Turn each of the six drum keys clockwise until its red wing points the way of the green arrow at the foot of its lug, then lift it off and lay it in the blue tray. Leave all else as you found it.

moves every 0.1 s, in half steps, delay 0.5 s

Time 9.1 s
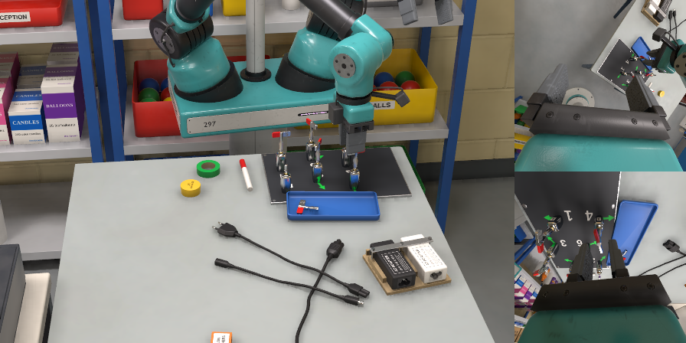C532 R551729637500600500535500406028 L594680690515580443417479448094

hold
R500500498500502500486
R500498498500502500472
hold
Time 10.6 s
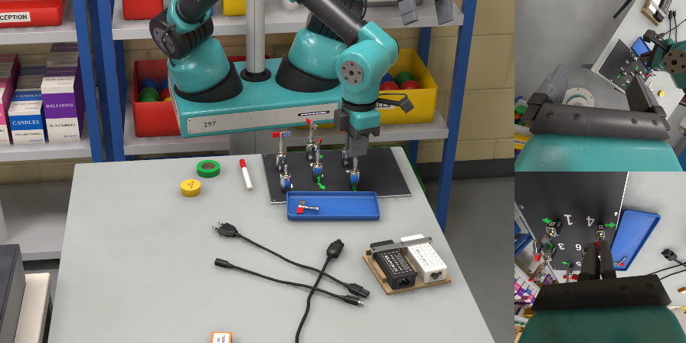C532 R552732637499600500531501405006 L594680690515580442417479448094

R500500500500606500500
R500500500500606500500
R500500500500598500500
R500500500500584500500
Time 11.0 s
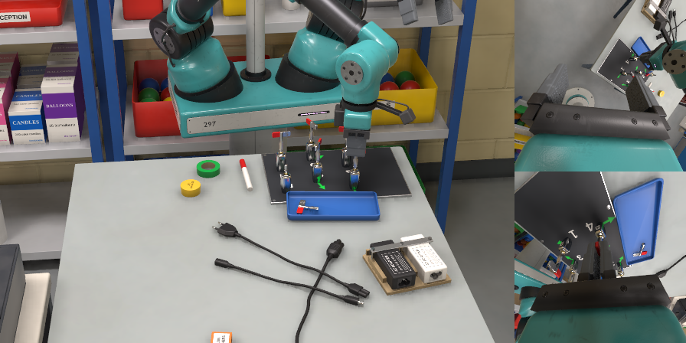C532 R552732637499600500466500406006 L594680690515580442417479448094

R500500500500556500500
R500500500500522500500
hold
hold
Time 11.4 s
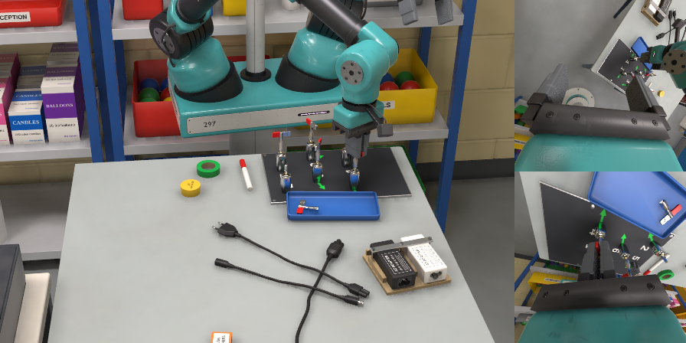C532 R552732637499600500410500457006 L594680690515580442417479448094

R500492500
R500482500
R500466500
R498462498500502498500
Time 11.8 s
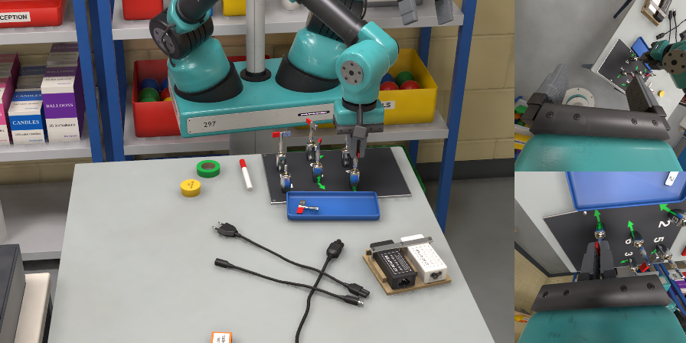C532 R552732637499600500401500489006 L594680690515580442417479448094

R481478482496508486500
R462492463494516475500
R451510452493524463500
R451522450492528457500
R449530451493528452500
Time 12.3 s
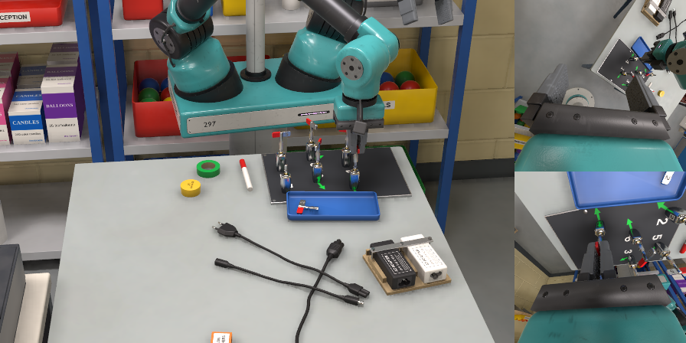C532 R552727637500600500401500489006 L594680690515580442417479448094

R455534454495528450500
R460540459499526452500
R465550465501524453500
R472554472502520459500
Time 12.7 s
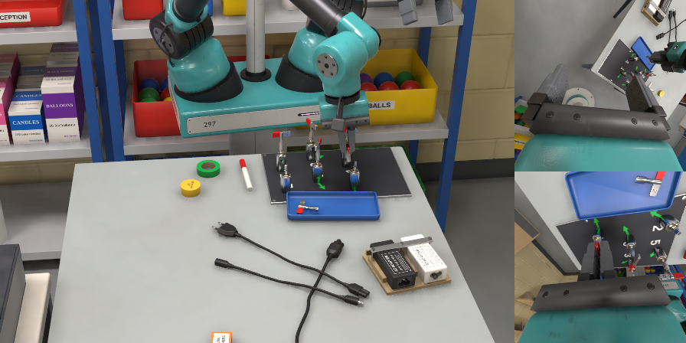C532 R544727629520598494402521503006 L594680690515580442417479449094

R479554477501514467500
R486542484501508480500
R491532493501504490500
R496516499
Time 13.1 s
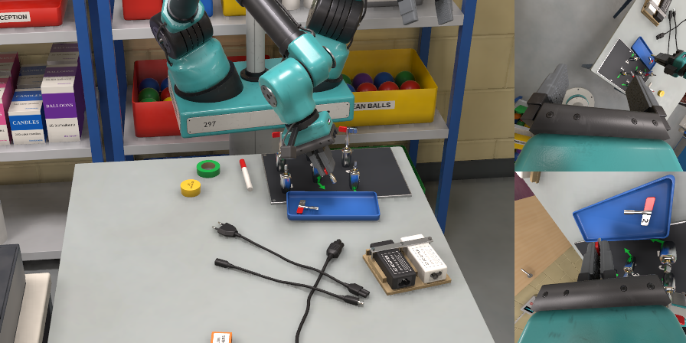C532 R535735619552584485418554521006 L594680690515580442417479449094

hold
hold
R502500500500500500510
hold
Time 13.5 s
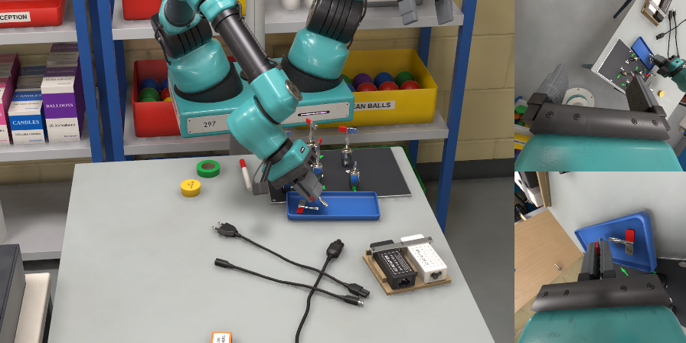C532 R531745615566572480434569529006 L594680690515580442417479449094

R500500500
hold
R498498500
R490490503498498502500
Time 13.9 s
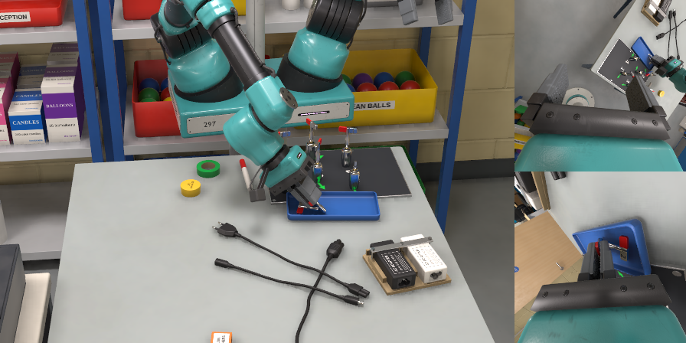C532 R531747615567571480434570529008 L594680690515580442417479448094

R481478509495492505512
R477464511482476515500
R480458513467456525500
R488460516460444530500
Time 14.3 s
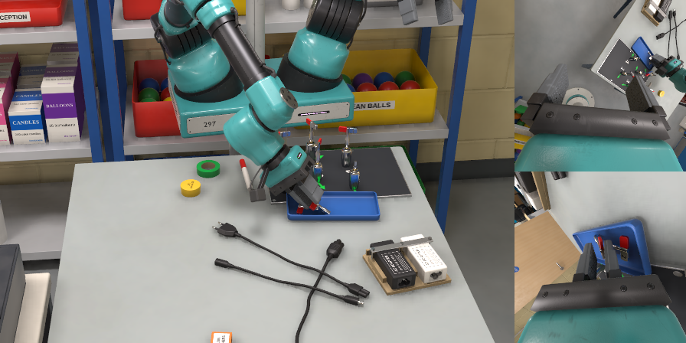C532 R530746615567571480434570529016 L594680690515580442417479448094

R494466515460440532500
R498468514462438532500
R500472514464438531500
R504474516466436529500
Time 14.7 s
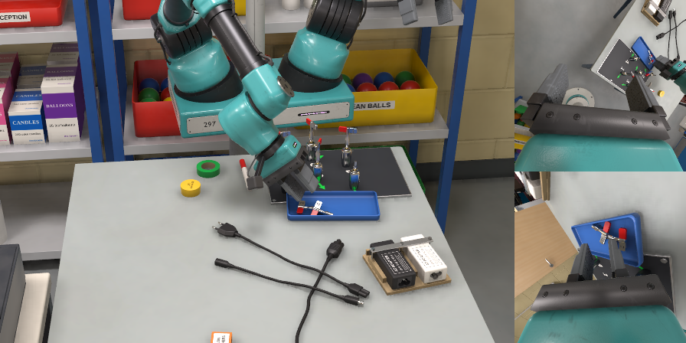C532 R526739617563576482424565506028 L594680690515580442417479448094

R506476515468434529500
R504480518470432529500
R507480519472432528500
R507482521476432528500
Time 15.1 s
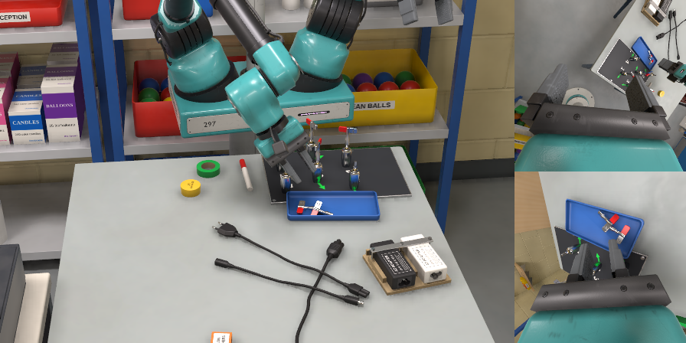C532 R525733620552584485422540453028 L594680690515580442417479448094

R507484523478428527500
R508486525479428525500
R510488527483428525500
R510492527485426524500
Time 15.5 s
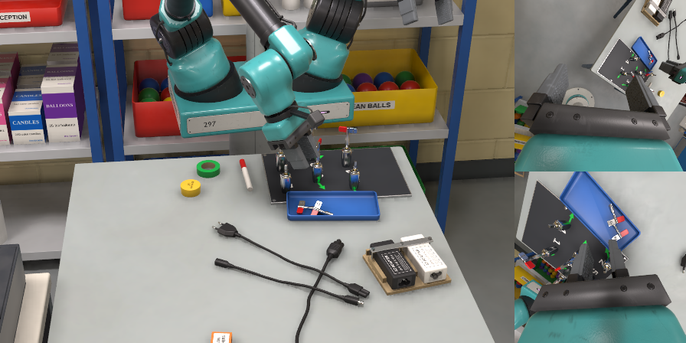C532 R526728624540591488452510413028 L594680690515580442417479448094

R510494529487424524500
R508494529491426521500
R510496531493426521500
R513502533495424521500
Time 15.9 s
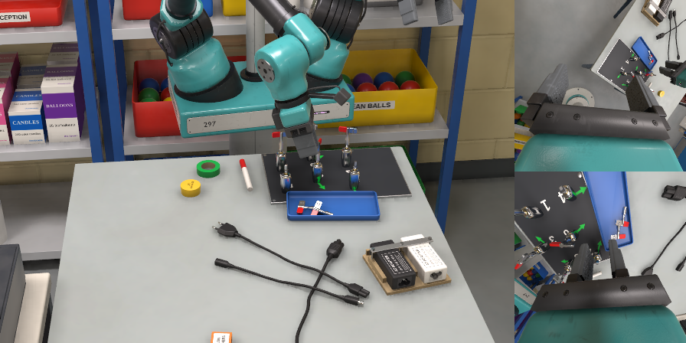C532 R528724630527596492505491401028 L594680690515580442417479448094

R513508535499424520500
R510522531501432518500
R510534527502442514500
R506538517501464508500
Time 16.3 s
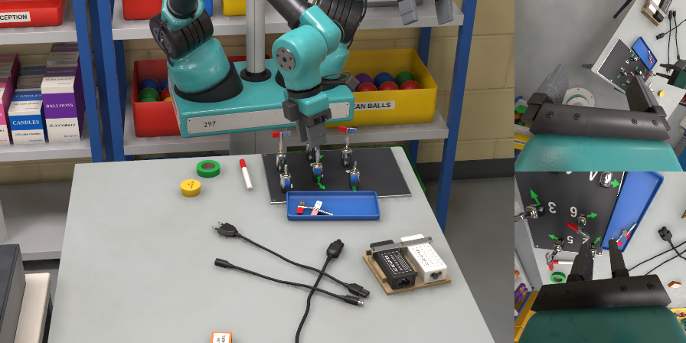C532 R530723636513599496560489421028 L594680690515580442417479448094

R501530506501488504500
R498518502
R500506500
hold
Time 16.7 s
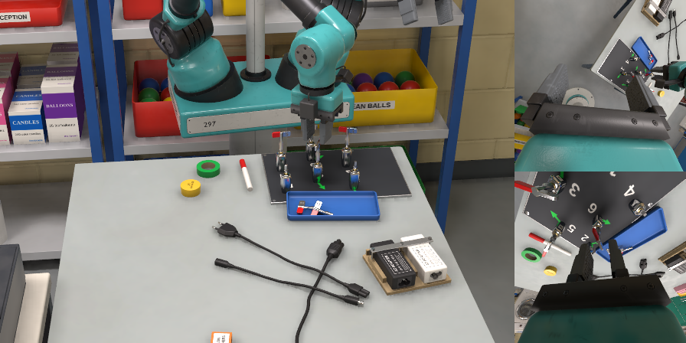C532 R533728643501600500592499462028 L594680690515580442417479448094

hold
R500500500500500498486
R500500498500500498472
hold
